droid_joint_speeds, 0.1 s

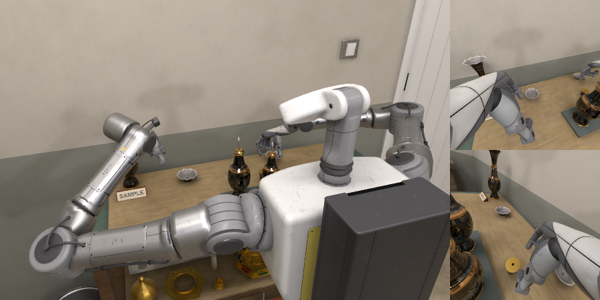R joints 74 61 -73 111 84 -43 37, 646 -97 896, -20 26 -94, 80 60 0, 33, tips 14 17 124, 16 84 126, 7 47 80, -11 44 71. L joints 21 74 8 133 84 -76 62, 531 318 1035, 0 -50 -87, -100 0 0, 30, tips 14 -19 122, 16 -83 124, 7 -47 80, -11 -44 71. Torso joints 609. Base. Camera -466 381 1593, 85 -23 -48, -27 -96 -3

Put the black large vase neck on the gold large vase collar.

[-0.10, -0.14, -0.01, -0.15, 0.12, 0.04, -0.28, 0.69, 0.000, 0.000, 0.000, 0.000, 0.000, 0.000, 0.000, 0.000, 0.000, 0.000, 0.000, 0.000, -0.01, 0.00, 0.00, 0.00, 0.00, 0.00, 0.00, 0.71, 0.000, 0.000, 0.000, 0.000, 0.000, 0.000, 0.000, 0.000, 0.000, 0.000, 0.000, 0.000, 0.002, 0.000, 0.000, 0.00]
